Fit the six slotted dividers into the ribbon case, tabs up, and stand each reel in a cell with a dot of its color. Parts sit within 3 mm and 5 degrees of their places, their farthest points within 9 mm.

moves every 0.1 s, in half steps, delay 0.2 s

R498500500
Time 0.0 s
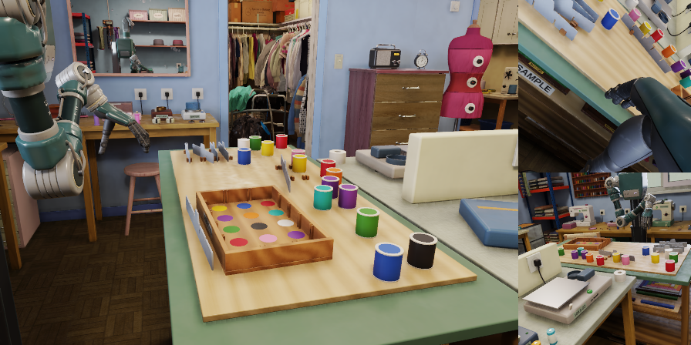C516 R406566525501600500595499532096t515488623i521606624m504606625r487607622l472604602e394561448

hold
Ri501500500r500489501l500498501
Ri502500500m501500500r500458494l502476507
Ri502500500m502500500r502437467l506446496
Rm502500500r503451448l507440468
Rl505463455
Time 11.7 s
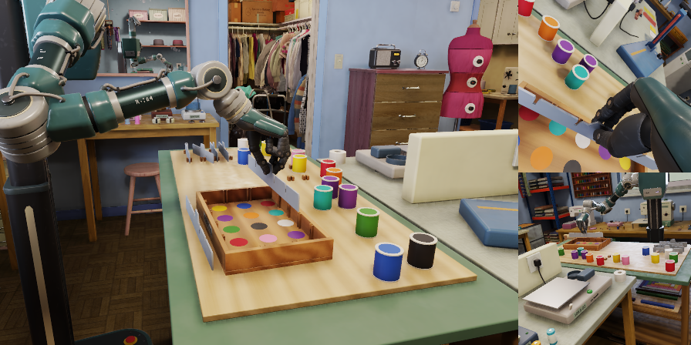C516 R507556449513599504596487526000t515539624i524551626m506553625r490543556l478542551e404528411

R497518493
hold
hold
hold
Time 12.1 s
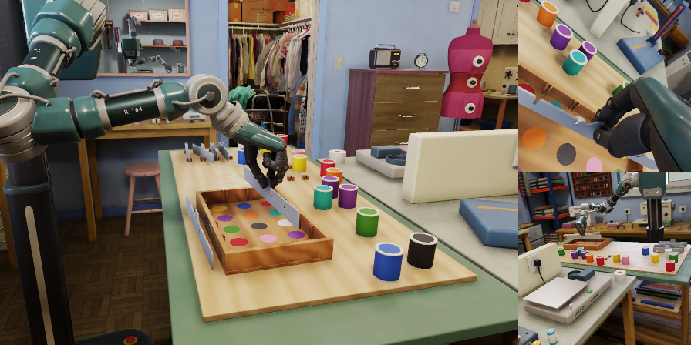C516 R506561443513599504595487528000t515539624i524551626m506553625r490543556l478542551e399528411

hold
R500498502
R502498502
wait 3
R501510504500504502500
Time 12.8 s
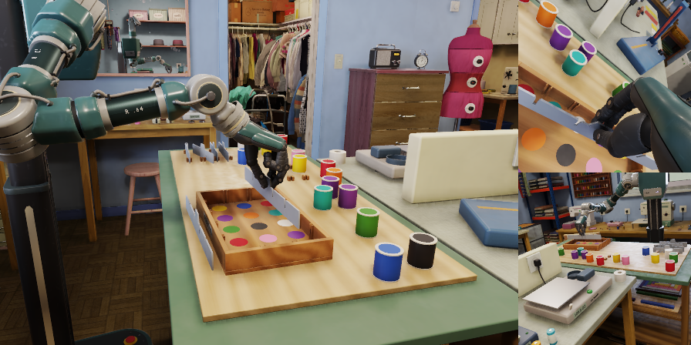C516 R506561443513599504595487528000t515539624i524551626m506553625r490543556l478542551e399528411

R505518507499510504500
R505520505
R502516502
R498512502
R498510502
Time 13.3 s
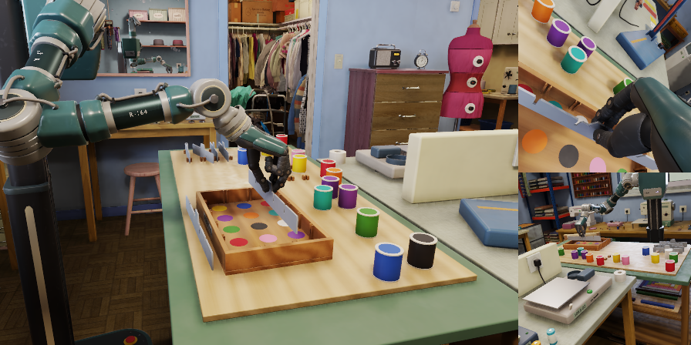C516 R507564444511599503596489524000t515539624i524551626m506553625r490543556l478542551e400529412

R498510502
R500512502
R500514502
R498516502
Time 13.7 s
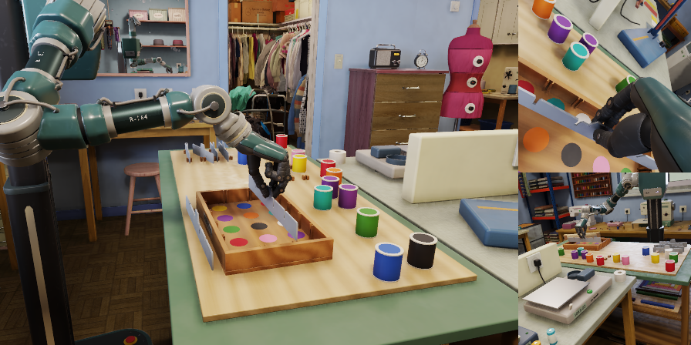C516 R507567444511599503596488524000t515539624i524551626m506553625r490543556l478542551e400530412

R498512502
hold
hold
hold
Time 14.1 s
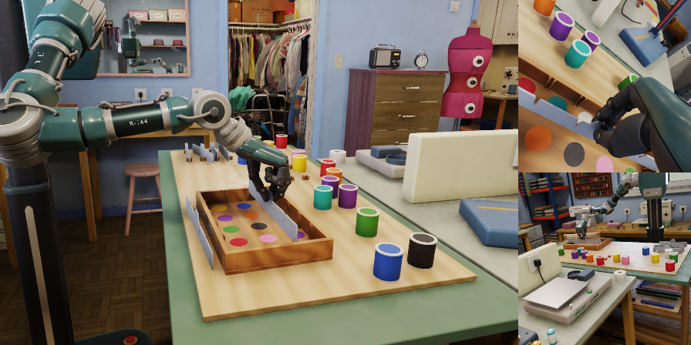C516 R507569444511599503596488524000t515539624i524551626m506553625r490543556l478542551e400531413

R498516500t502514495i498492497m500493496
R498528500502500502500t502515494
R498532500i497492497
R498530500
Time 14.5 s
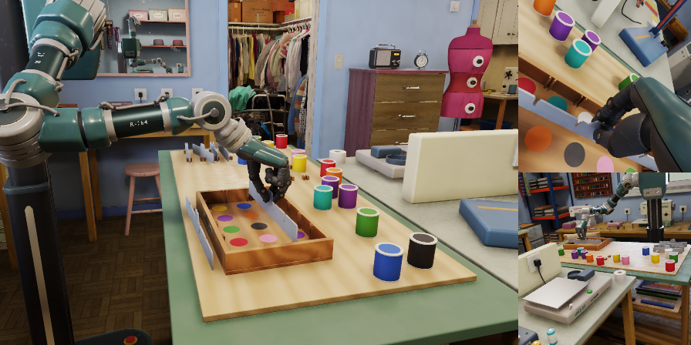C516 R508570444511599503596488524000t515539624i524551626m506552625r490543556l478542551e400531413

R498526502
R498522502
hold
hold
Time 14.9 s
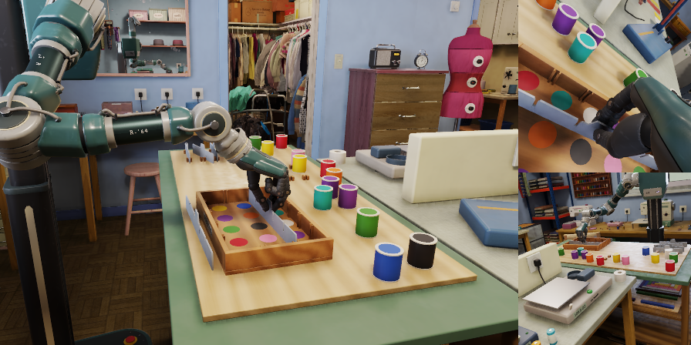C516 R508575444511599504596489524000t515539624i523551626m506552625r490543556l478542551e399532414

hold
R498502502t502511496i499494498m500495498
R498500502t501504499i500498499m500498499
R500500502t500499500i500501500m500501500
Rt500499500
R498500502t500498500i500502500m500502500
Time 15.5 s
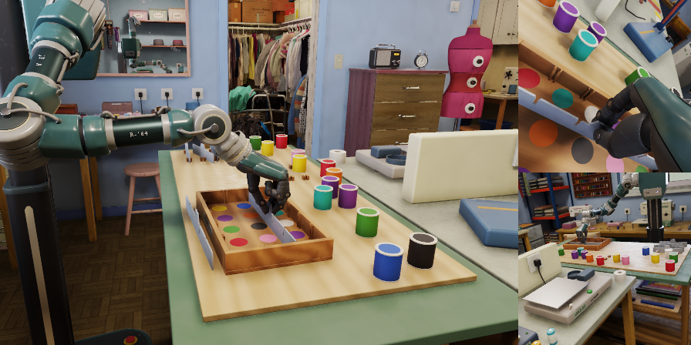C516 R508576444511599504596489524000t515539624i524552626m507553625r490543556l478542551e399533414

Rt500498500i500502500m500503500
Rt500494500i499507500m500506500r500499501l500499501
R498488502t500497500m500504500r500499504l500499503
R498464502t501500500i500504500l500499503
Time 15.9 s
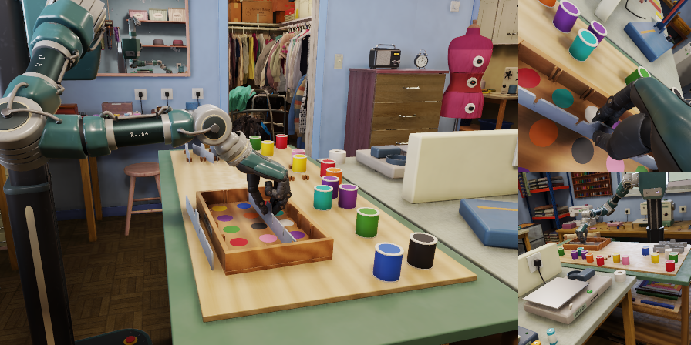C516 R507576444510599504596489524003t515536624i524554626m507555625r490543556l478542551e399533414

R484444497
R457436492500498498500r500499505l501498503
R429444486500496498500l501498503
R410464482500496498500r500499505l501499503
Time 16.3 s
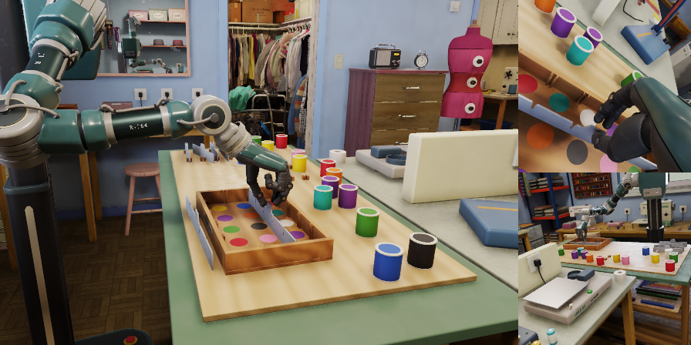C516 R507570443510599504596489524010t515534624i523559626m507559625r490542560l478540554e399531413

R402482479500496498500r500500502
R400496479500496498500l500500502e394494528
R406504482498496500500r500500501e402518552
R418512484500496500500e415532567
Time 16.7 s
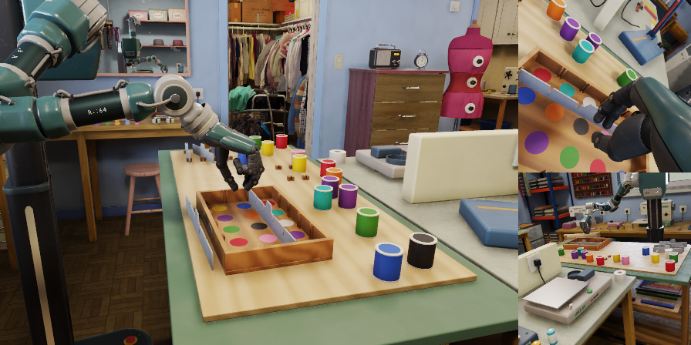C516 R490562440512599504596487526010t515534624i523559626m507559625r490540565l479539558e381527413

R437516489e436520554
R461522493500498500500
R480520499
hold
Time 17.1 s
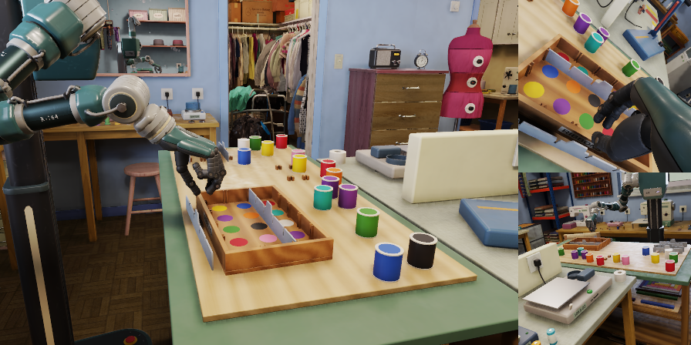C516 R472563436513599504595486529010t515534624i523559626m507559625r490540566l479538559e363531425

hold
R502500502
hold
R502510502500498500500
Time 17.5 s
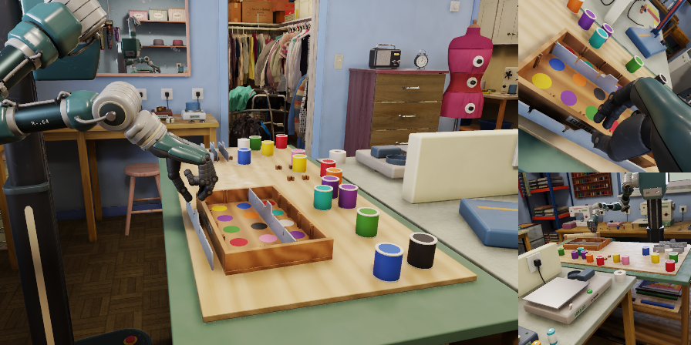C516 R470566435513599504595486529010t515534624i523559626m507559625r490540566l479538559e360531427

R504532503500496500500
R504542503500496500500
R502534502
R499520504
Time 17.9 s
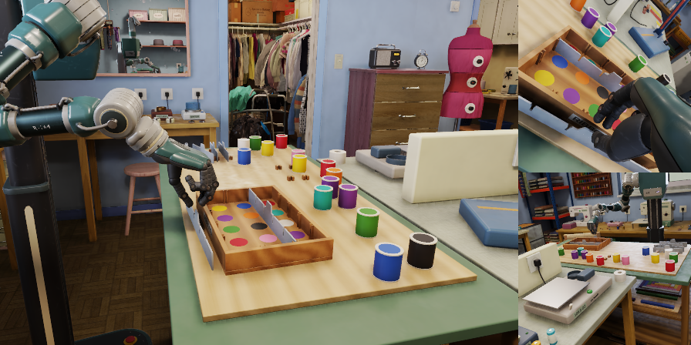C516 R470570435513599505594487531010t515534624i523559626m507559625r490540566l479538559e360531427

R499512504
R500508502
hold
R502500502
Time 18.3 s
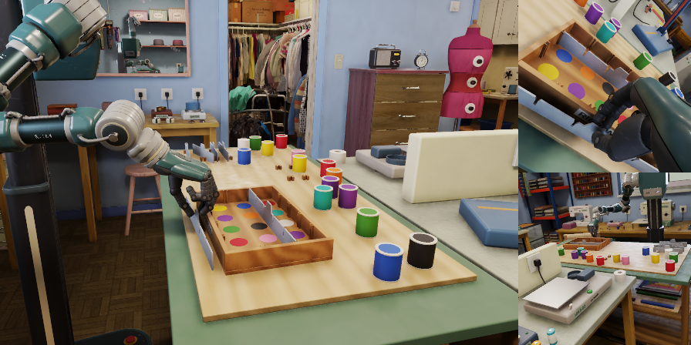C516 R470574435513599504594486531010t515534624i523559626m507559625r490540566l479538559e360533428

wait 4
R502500502
hold
hold
hold
Rt500504500i500494499m500496500
R499502504
Ri500494499m500495500
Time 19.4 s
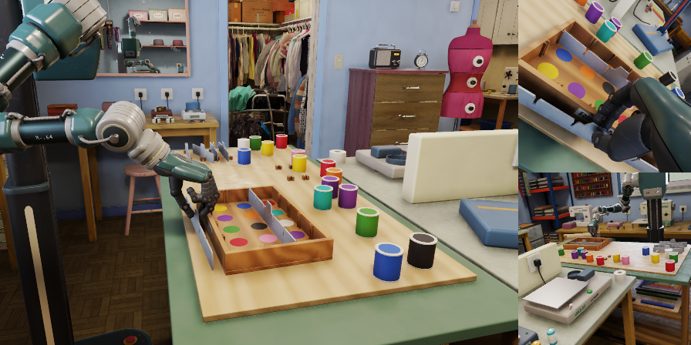C516 R470575435513599504594487531010t515535624i523559626m507559625r490540566l479538559e360533428

Rt500503500i500496500m500495500
Rt500499500i500501500m500498500
Rt500504498i499500499r500500499
Rt501509497i499498499m499498498r500500497l501501498
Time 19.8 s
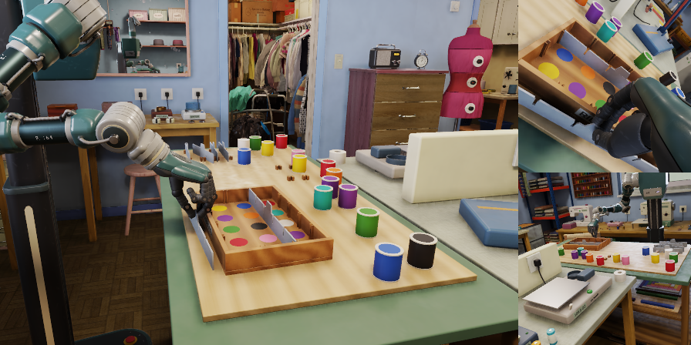C516 R470575435513599504594486531001t515537624i524553625m507553625r490540566l479538559e360533429

R502496502t501511496i499496498m499497497
R502476502t501509497i499495498r500500497l501501497
R500452502m500496498r500500497
R499428504r500500497l500500498e510498492
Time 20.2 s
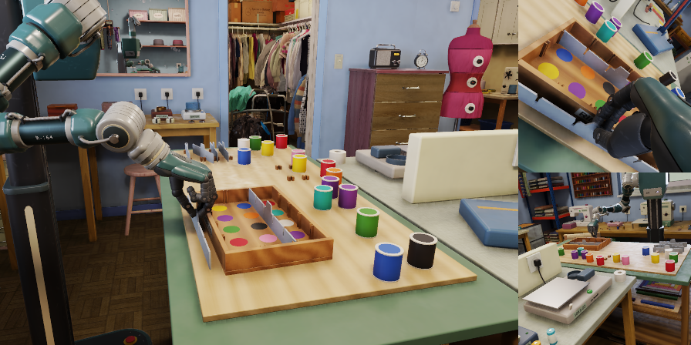C516 R470574435513599505594487531000t515540623i523554625m506554624r490540564l479539557e360533428

R506414503r500500497l500500498e521510494
R525418506r500500497l500500498e544508479
R549434511
R575462515500502502500r500501497l500501498
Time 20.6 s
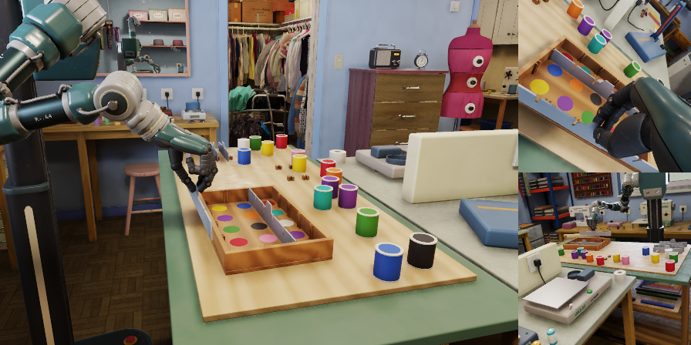C516 R471559435513599504594486531000t515540623i523554625m506553624r490540560l479540555e362533427

R586488517
R580512518498502500500
R562528515i499495498r499501499l500501499
R535532510
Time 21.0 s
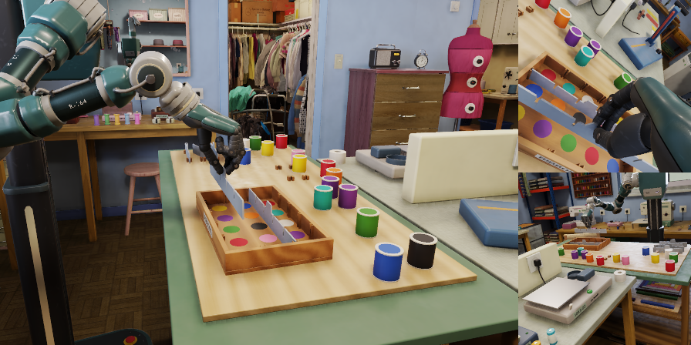C516 R486553438512599504594487530000t515540623i523554625m506553624r490541557l479541552e378533419

R513528506
R501516504r500501499
hold
hold
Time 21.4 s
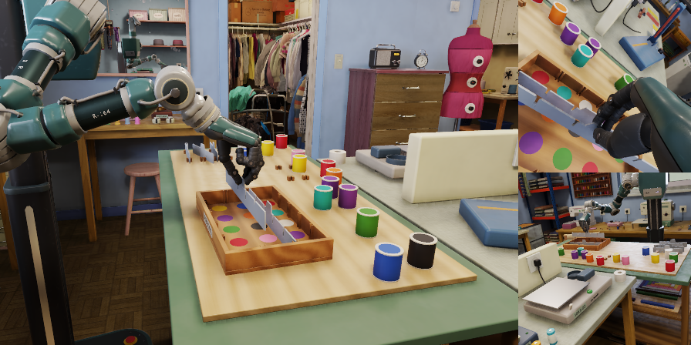C516 R493559439512599504594487530000t515540623i523553625m506553624r490542557l478542552e386535418

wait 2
R498508500502500502500
R498516500503500505500
R498518500
R500514502
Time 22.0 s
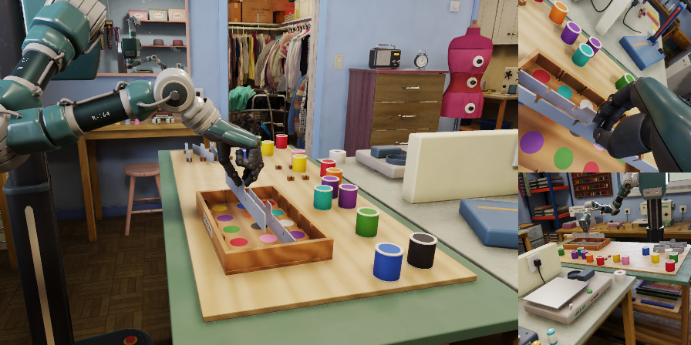C516 R493560439512599504595487530000t515540623i523553625m506553624r490542556l478542551e386535418

R500512502
R500512502
R498512502t500508498r500501500
R498512502
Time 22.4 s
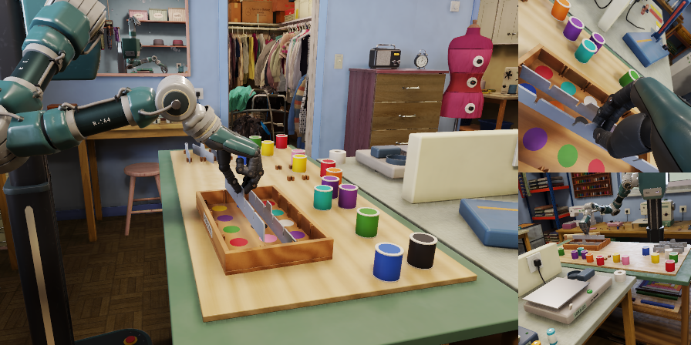C516 R493563439511599505595488530000t515540623i523553625m506553624r490542556l478542551e385536419

R500514502
R500516502
R500512502
hold
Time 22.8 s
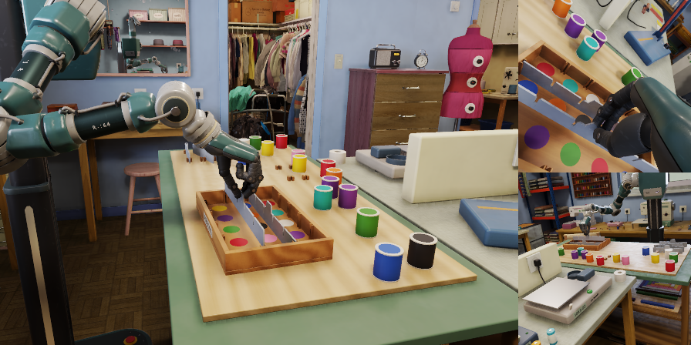C516 R493566439511599505595488530000t515540624i523553625m506554624r490543556l478542551e385536420

hold
hold
R500516500502500500500t500511496i499493498m499495498
R500526500504500501500
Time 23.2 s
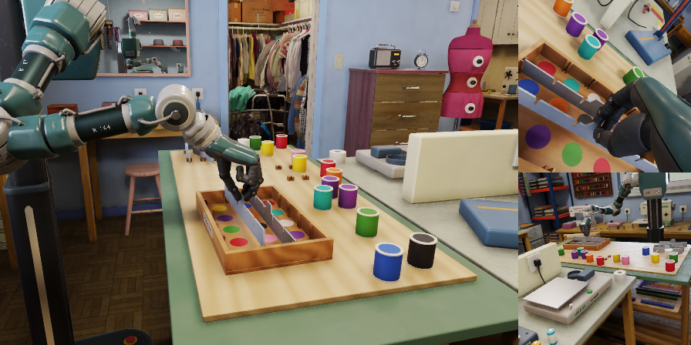C516 R493567439511599505595488530000t515540624i523553625m506554624r490543556l478542551e385537420

R500532500t500512495i498492497m500494497
R500530498
R500526500500500502500
R500520500
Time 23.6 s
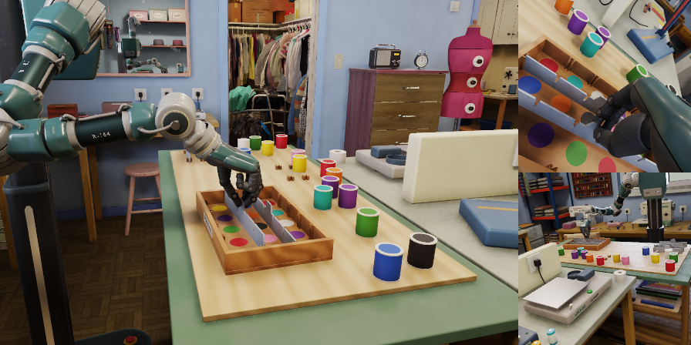C516 R493571439511599507595488530000t515540623i523553625m506553624r490543556l478542551e384537421

R500514502
hold
hold
R500504502t500506498i500496499m499497499
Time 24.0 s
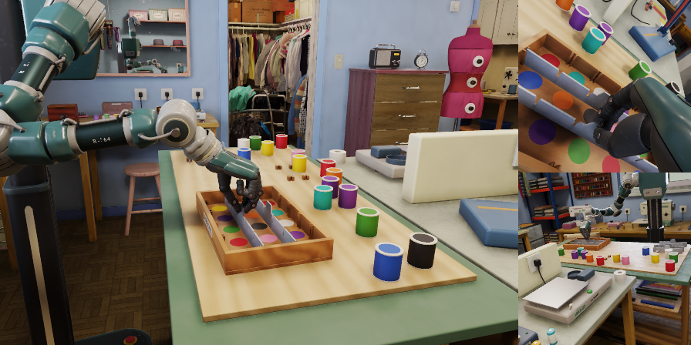C516 R493573439510599507595488530000t515540623i523553625m507553624r490543556l478542551e384538421

R500500502t501500500i500499500m500499500
Rt500499500i500501500m500501500
Rt500499500i499502500m500502500
Rt500498500i500502500m500503500
Rt500498500i500503500m500503500
Rt500496500i500504500m501504500
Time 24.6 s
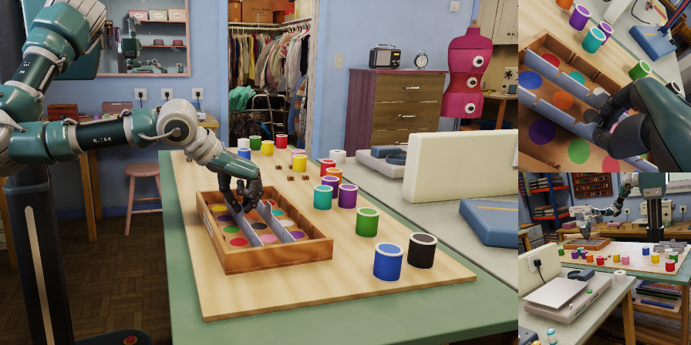C516 R493574439510599507595488530002t516538624i523554625m507554624r490543556l478542551e384538421

R499488504t500499500i500502500m500502500r500499502l500499502
R499464506i500501500r500498506l500499503
R497442520t500500501i501501500r500499504
R491438551m499501501r500497504l501498503
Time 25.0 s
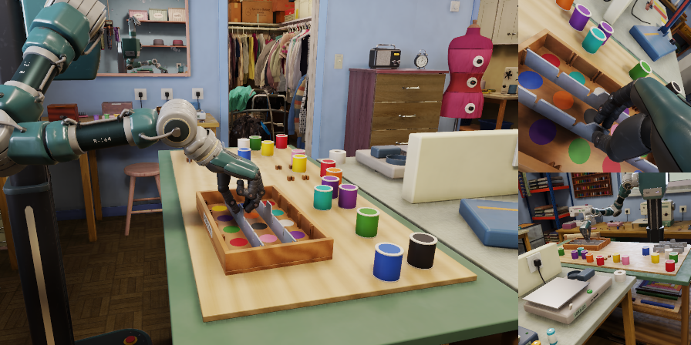C516 R493573439510599507595488530009t515535624i523558625m507559625r490543557l478541552e384538421

R488446583r500498504l501498503
R486464605l501499503
R484482613
R484494615500502500500r500501501l500500502
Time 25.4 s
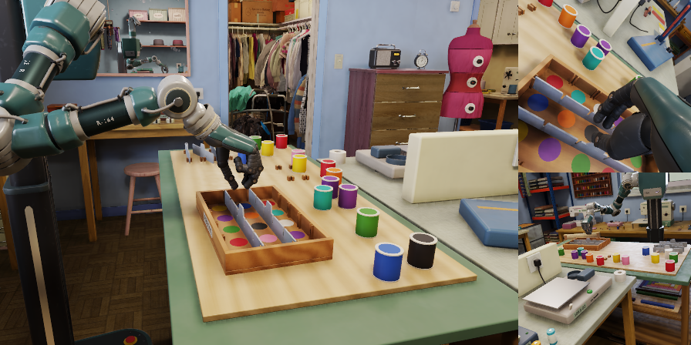C516 R491562448510599507595488530010t515535625i524559625m506559625r490539563l479539556e386537420

R484498613r500501501
R484498613r500501501
R482500615498500500500r500500501l500500501e540544550
R482500615
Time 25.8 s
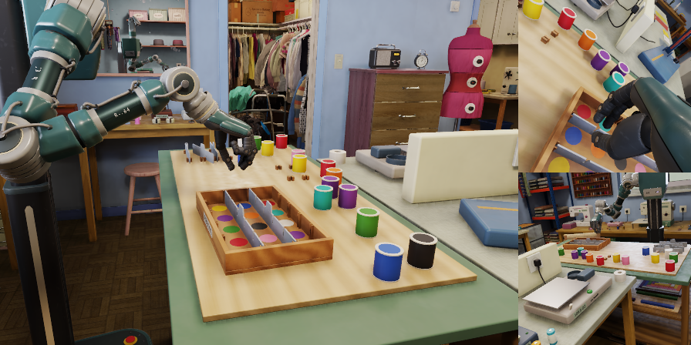C516 R488559471510599506595488529010t515535625i524559625m506560625r490540565l479539559e392543425

R484498615
R484498615
R482500615500500498500
R480500614
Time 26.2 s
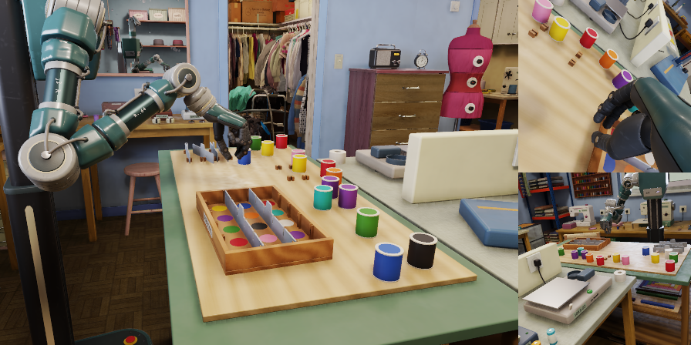C516 R485559495511599505595488528010t515535625i524559625m506560626r490540566l478539559e402552437

R481498612
R483498613
R483500613498500500500
R480500614e543510581
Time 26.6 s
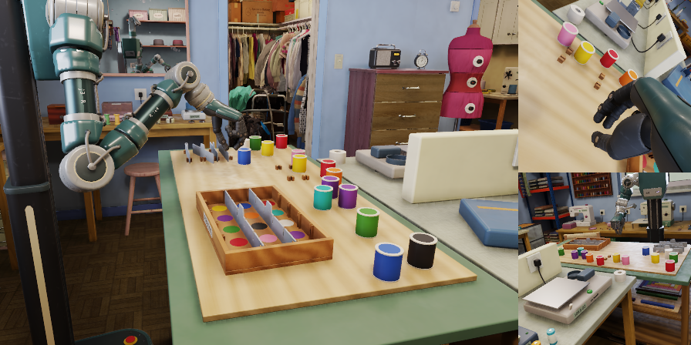C516 R482559518512599505595487528010t515535625i524559625m506560626r490540566l478539560e410560455

R480498614e557498567
R481498610e571488557
R481498610e568484563
R483500611500502500500e545488579
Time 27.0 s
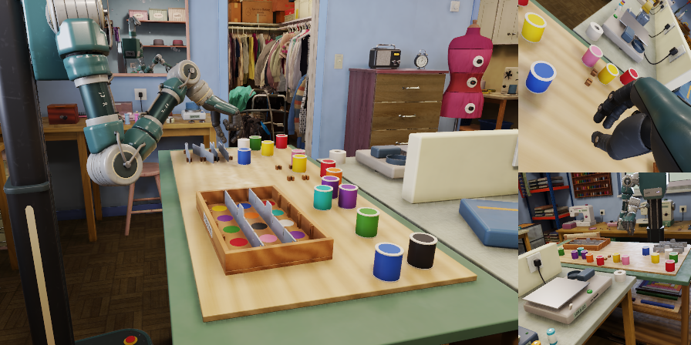C516 R479559542512599504595488528010t515535625i524559625m506560626r490540566l478539560e419562472

R481500612e518490594
R478498614500500498500e506488596
R481500612e513480590
R481504610e535468577
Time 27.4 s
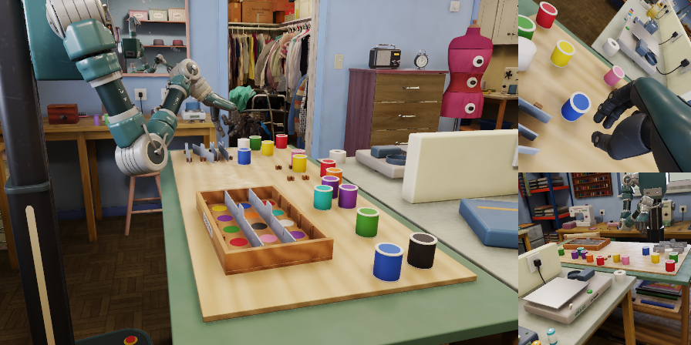C516 R476559565512599504596488527010t515535625i524559625m506560626r490540566l478539560e429559489

R482512604500500500500e552458566
R484522593e549456555
R488528571500500500500e540464539
R491530541e531476518
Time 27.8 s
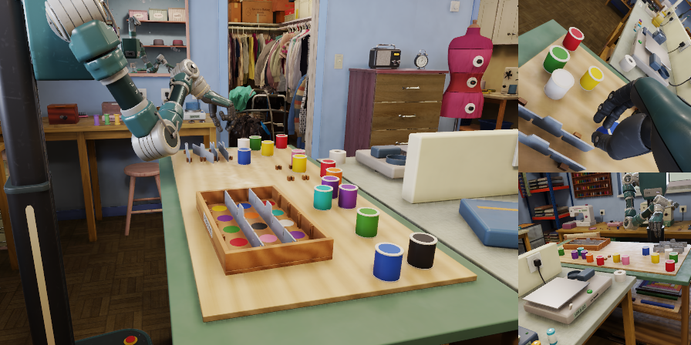C516 R473560588513599504595487527010t515535625i524559625m506560626r490540566l478539560e435553506

R495526517e524486502
Re513494498
hold
R498500500500500500500
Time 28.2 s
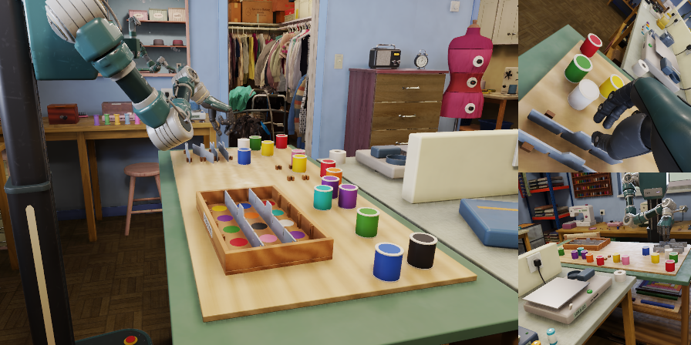C516 R471566599513599503595487527010t515535625i524559625m506560626r490540566l478539560e442548511

R498500500
R498508500
R500526500e514496490
R500538498e523492486
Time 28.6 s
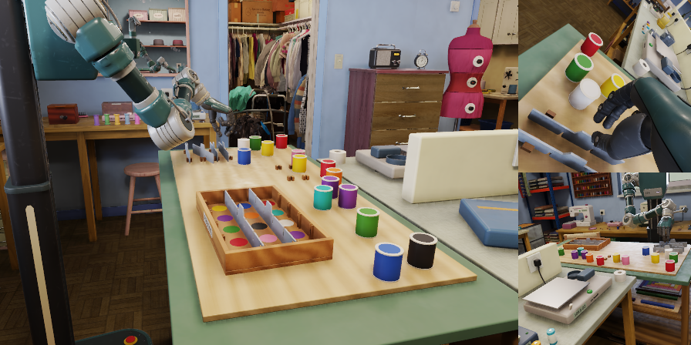C516 R471567599513599503595487527010t515535625i524559625m506560626r490540566l478539560e442548511

R502530498e520490489
R498518500e515492495
R496510499e513492496
R498506500e513492498
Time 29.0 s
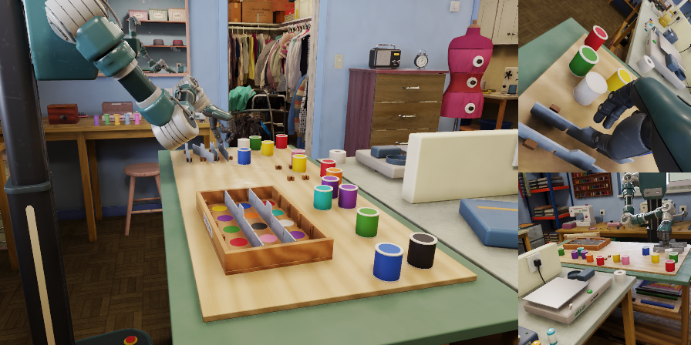C516 R472573599513599503595487527010t515535625i524559625m506560626r490540566l478539560e445546509

hold
hold
R496500499
hold
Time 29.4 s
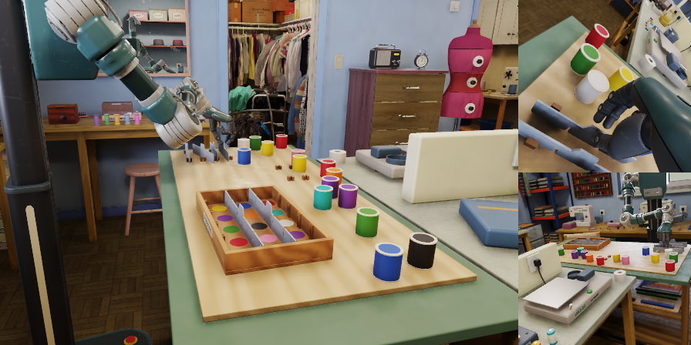C516 R472575599513599503595487527010t515535625i524559625m506560626r490540566l478539560e448545508

hold
hold
R496500499
hold
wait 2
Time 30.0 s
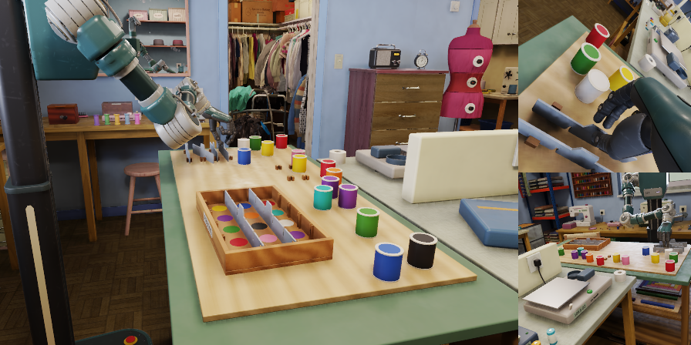C516 R471575599512599503595487527010t515535625i524559625m506560626r490540566l478539560e447545508

R498500498t500505500i500496500m500495500
R498502500t500506500
Ri500495500m500494500
Rt500505500i500495500m500494500
Rt500501499i500495500m500499499
Rt500506498i499499499m500498498
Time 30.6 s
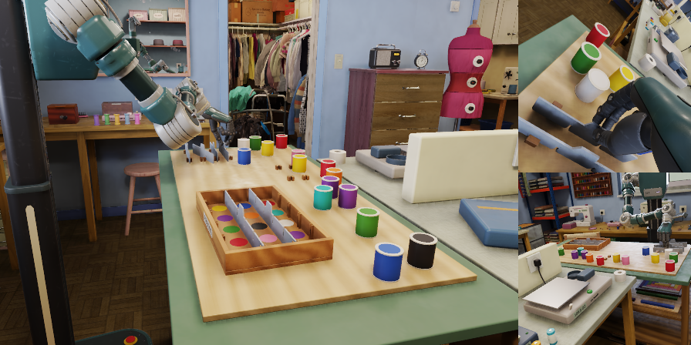C516 R471575598512599503595487527001t515539625i524555625m506555626r490540566l478539560e447545508

Rt501511496i498498498m500497497r500501498l501501498
R498496500t501515495i498497498m500495498r500500497
R498472500i499495498r500500497l501501497
R498444498500498498500t501512496r500500497
